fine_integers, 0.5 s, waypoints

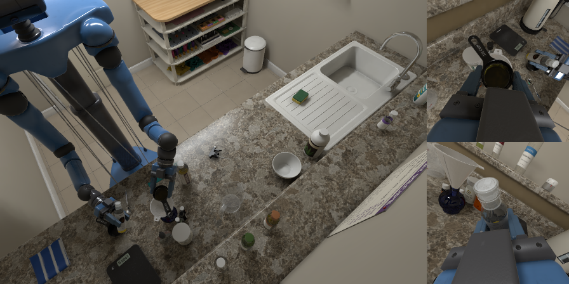R 633 -130 144, 94 33 -11, 33 -73 60, 41. L 674 74 248, 47 -60 -65, -79 -62 0, 68. Base. Camera 1103 79 1215, -43 28 -86, 61 79 -4
63303,-13047,14412,19333,10413,19459,4051,67434,7434,24796,23023,-11158,10646,6755,0,0,0

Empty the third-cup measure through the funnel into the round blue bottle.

63294,-13055,14431,19323,10415,19469,3514,70848,7905,23858,23513,-11693,10710,6617,0,-2,0
